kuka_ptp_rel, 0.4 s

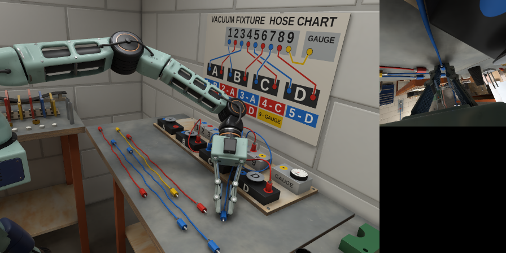R joints 2 79 -48 60 3 73 -66, 444 -395 874, -60 -47 -64, 62 -79 0, 15. Torso joints 386. Base. Camera -4 -705 1287, 66 66 -36, 72 -69 6

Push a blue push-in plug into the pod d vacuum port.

PTP_REL {A1 -0.18, A2 -0.41, A3 -0.06, A4 0.18, A5 -0.12, A6 0.22, A7 -0.10}
GRIP(0.5)
